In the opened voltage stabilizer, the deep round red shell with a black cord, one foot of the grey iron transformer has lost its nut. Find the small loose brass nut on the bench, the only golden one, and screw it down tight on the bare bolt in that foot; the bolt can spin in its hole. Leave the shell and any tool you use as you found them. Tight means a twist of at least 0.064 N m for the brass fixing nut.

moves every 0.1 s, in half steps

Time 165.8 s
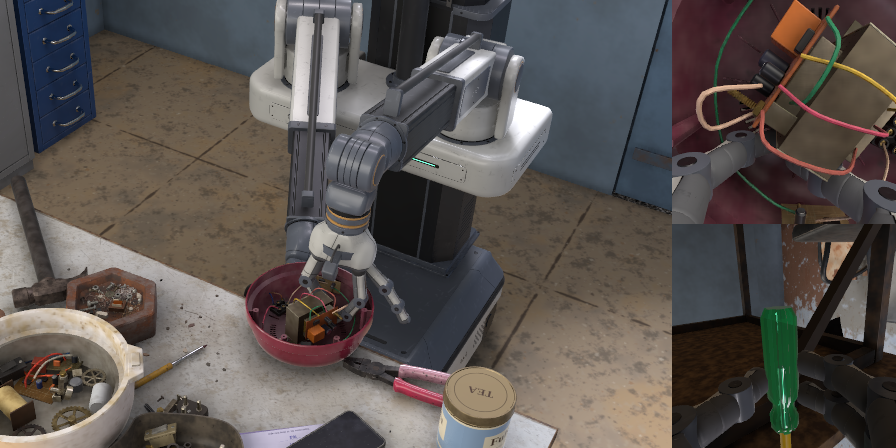C537 R511773516515498401599501515015t500483645i512515646m488515646e502766600 L513737517494600495405496531047t500509643i512492645m488398629e526683542

Lt500500501i500490502
Lt500502502i500488503
Li500487504
L502498502i500489504
L502496502500502500500i500490504
L506492502502508498500t500503500i500491504
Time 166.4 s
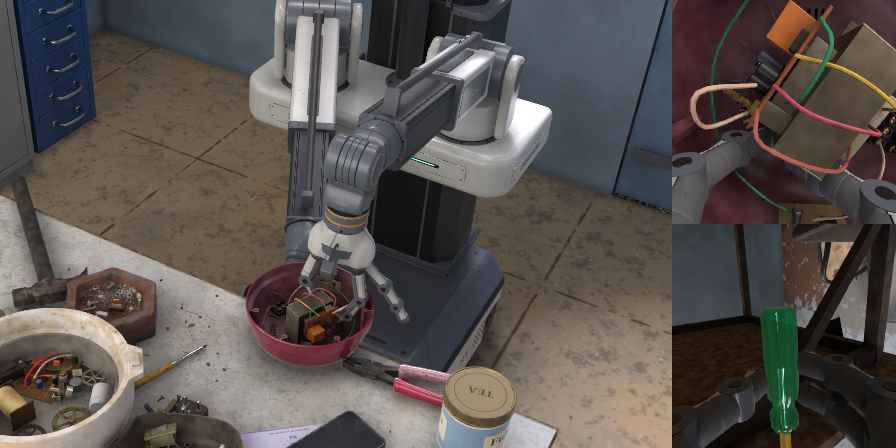C537 R511773516515498401599500515015t500483645i512515646m488515646e502766600 L513737517494600495405496532049t500509644i512488646m488398629e526683542

L508492502504512496500t500503499i500493503
L508492502502510498500i500495502
Lt500501501i500499500
L502496502500500500500t500501502i500503499
Lt500501502i500506497
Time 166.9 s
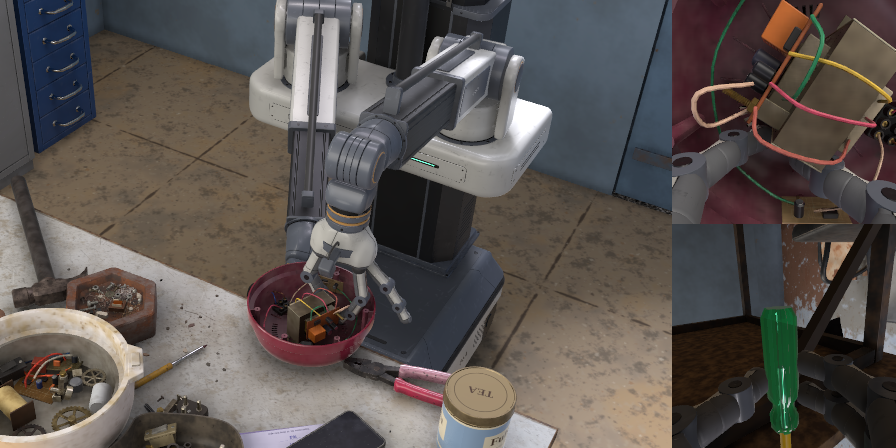C537 R511773516515498401599500515015t500483645i512515646m488515646e503766600 L514736517495600497408497538053t500512644i512486648m488398629e526682541

Li500508496
Li500504498
Li500499500
hold
Li500496501
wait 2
Li500498501
Ri500485494
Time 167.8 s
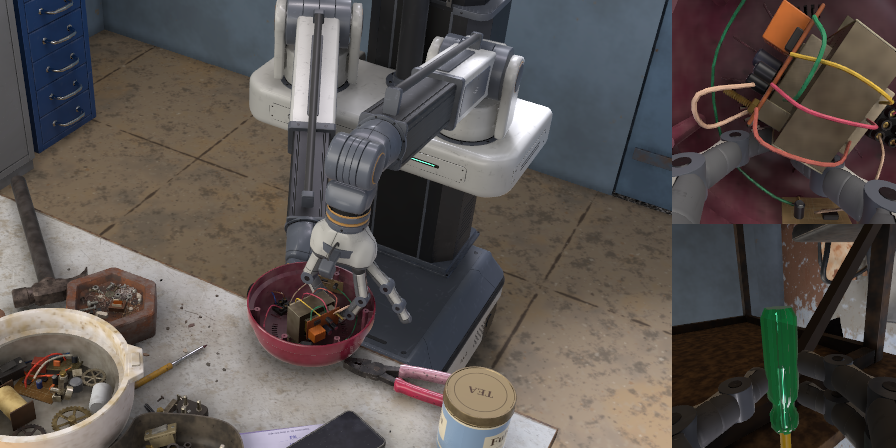C537 R511773516515498401599500515015t500483645i512515646m488515646e503766600 L514736517496600497407497538053t500513645i512487647m488398629e526682541

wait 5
L506496502500504500500
L508496502500506500500
L508496502
Li500498500
Li500496500
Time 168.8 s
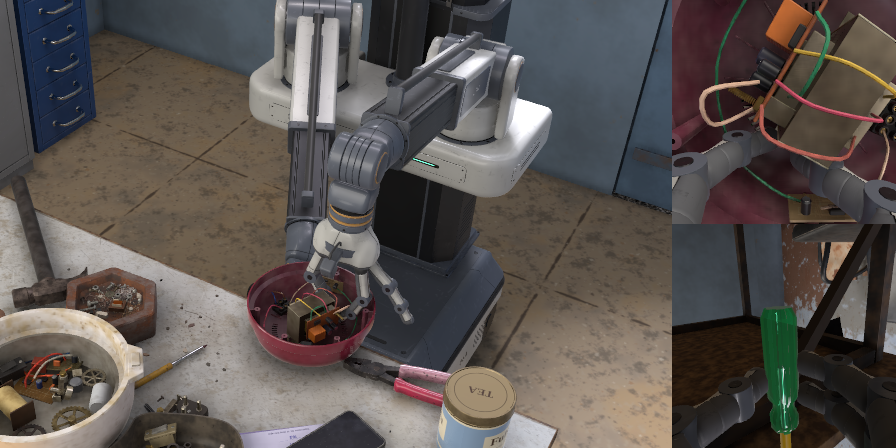C537 R511773516515498401599500515015t500483645i512515646m488515646e502766600 L515735517496600497409497540052t500513645i512489646m488398629e527682541

L502500502i500494501
L502504502i500492502
L502506500i500490503
L502508500i500489504
L502510500
hold
